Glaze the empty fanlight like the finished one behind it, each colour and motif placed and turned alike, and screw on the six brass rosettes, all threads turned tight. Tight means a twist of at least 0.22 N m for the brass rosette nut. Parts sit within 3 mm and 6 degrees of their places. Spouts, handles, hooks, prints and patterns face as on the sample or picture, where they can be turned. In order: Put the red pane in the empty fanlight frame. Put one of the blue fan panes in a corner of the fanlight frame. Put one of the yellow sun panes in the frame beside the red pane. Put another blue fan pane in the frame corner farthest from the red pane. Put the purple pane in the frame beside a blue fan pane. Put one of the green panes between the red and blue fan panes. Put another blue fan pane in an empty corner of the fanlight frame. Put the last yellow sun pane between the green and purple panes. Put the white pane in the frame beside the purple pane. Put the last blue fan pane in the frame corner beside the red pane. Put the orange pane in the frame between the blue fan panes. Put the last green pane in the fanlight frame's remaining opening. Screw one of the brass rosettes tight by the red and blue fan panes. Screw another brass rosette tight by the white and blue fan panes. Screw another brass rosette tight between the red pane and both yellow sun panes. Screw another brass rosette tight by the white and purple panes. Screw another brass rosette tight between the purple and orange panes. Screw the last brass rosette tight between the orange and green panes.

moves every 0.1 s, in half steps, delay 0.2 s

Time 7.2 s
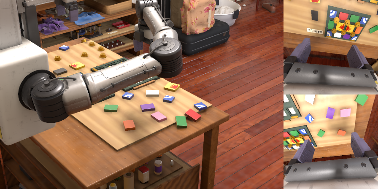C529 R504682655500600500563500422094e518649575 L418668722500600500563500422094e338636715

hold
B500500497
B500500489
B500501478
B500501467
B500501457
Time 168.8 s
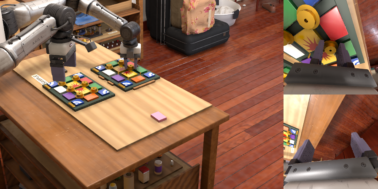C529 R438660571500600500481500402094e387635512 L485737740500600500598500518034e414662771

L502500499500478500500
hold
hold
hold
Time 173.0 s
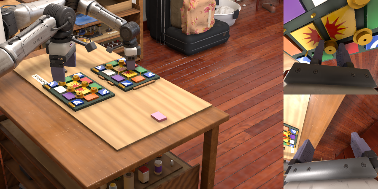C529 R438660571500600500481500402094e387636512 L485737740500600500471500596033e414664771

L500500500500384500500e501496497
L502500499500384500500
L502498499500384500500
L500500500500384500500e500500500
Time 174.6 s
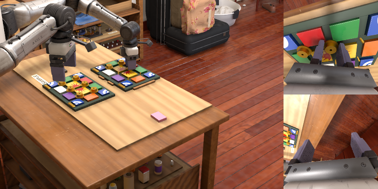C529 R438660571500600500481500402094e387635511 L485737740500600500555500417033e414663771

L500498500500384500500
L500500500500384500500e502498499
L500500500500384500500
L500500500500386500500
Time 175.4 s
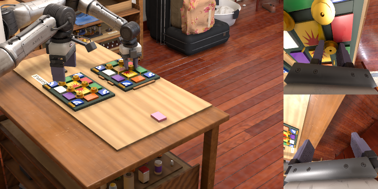C529 R438660571500600500481500402094e387635512 L485737740500600500588500547033e415662771

hold
hold
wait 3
L500500500500540500500
L500500500500582500500
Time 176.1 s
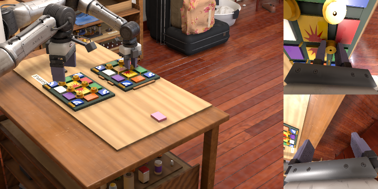C529 R438660571500600500481500402094e387635512 L484737740500600500584500555026e414662771

Re498500501 L500500500500606500500e502498499
L500500500500612500500
L500500500500614500500
L500500500500614500500e498502501
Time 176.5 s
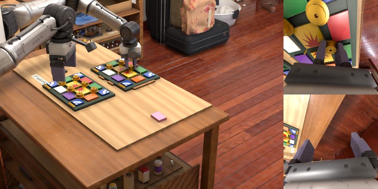C529 R438660571500600500481500402094e387635512 L485737740500600500600500501026e414662771

L500500500500616500500
L500500500500616500500
L498500501500614500500e502500499
L498500501500614500500
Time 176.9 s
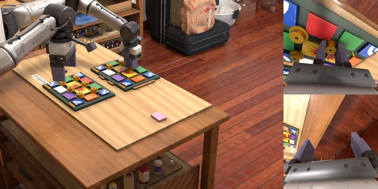C529 R438660571500600500481500402094e387635512 L485737740500600500568500427026e414663771

L498500501500614500500
L498500501500616500500e502502499
L498500501500614500500
L498500501500614500500
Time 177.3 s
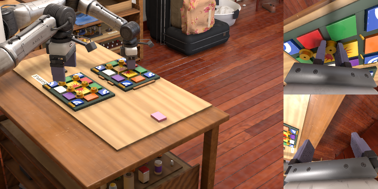C529 R438660571500600500481500402094e387635512 L485737740500600500493500400026e414663771

L499500503501614502500e499498498
L499500503500616500500
L499500503500614500500
L499500503500614500500e500500500
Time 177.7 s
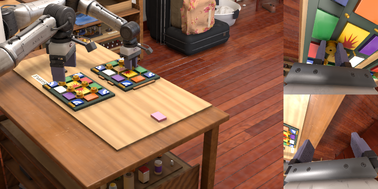C529 R438660571500600500481500402094e387636512 L485737740500600500416500446026e414663771

L499500503502616499500
L499500503502614499500
L500500500500604500500
L499500498500588500500e499498498
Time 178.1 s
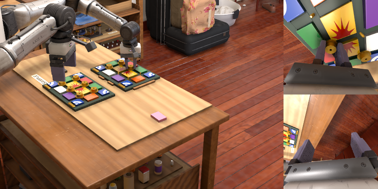C529 R438660571500600500481500402094e387635512 L485737740500600500401500514027e414664771

L499500498500554500500
L497500499500522500500
hold
hold
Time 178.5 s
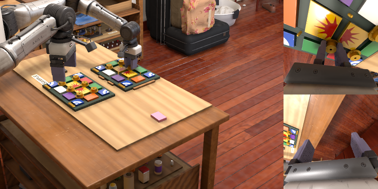C529 R438660571500600500481500402094e387635512 L485737740500600500420500560025e414664771

L497500499500550500500
L497500499500590500500
L498500501500574500500
hold
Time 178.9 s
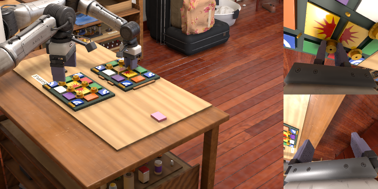C529 R438660571500600500481500402094e387635512 L485737740500600500435500576025e414664772

L499500503500508500500
hold
L498500501
L498500501501500502510
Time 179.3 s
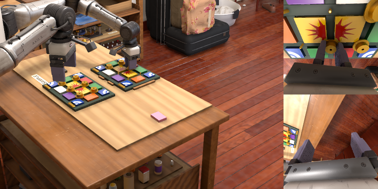C529 R438660571500600500481500402094e387635512 L485737740501600500454500589026e414665772

L498500501501500502508
hold
hold
L500496500500500500507
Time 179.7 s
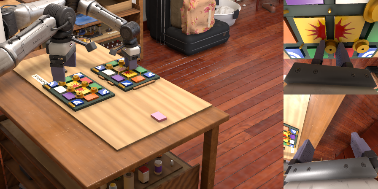C529 R438660571500600500481500402094e387635512 L484737740500600500454500589036e414665772

L499480503
L495462510500492500500e487480509
L473458543500468500500
L450468577500440500500
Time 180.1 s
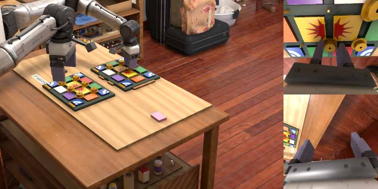C529 R438660571500600500481500402094e387635512 L484733741500600500452500588038e413663772

L431484604500422500500
L426496611500416500500
L428500613500416500500
L429500612500416500500
